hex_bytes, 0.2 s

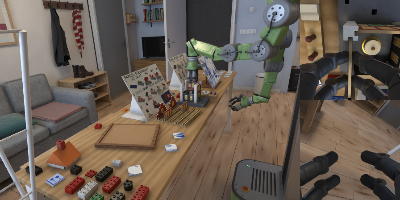R 634 642 1552, -67 42 62, 36 -55 76, 29, tips 18 -23 147, 18 22 147, -18 22 147, -18 -22 147. L 281 381 1393, 1 100 2, -50 2 -87, 0, tips 19 7 147, 18 -7 147, -18 -7 146, -18 7 146. Base. Camera 1278, -2 34 94, 100 7 0

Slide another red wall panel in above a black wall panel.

800800800800800800C358008008008008008008008008008008008007FF7FF847800800800FF8800800800800800800800800800800800800800800800
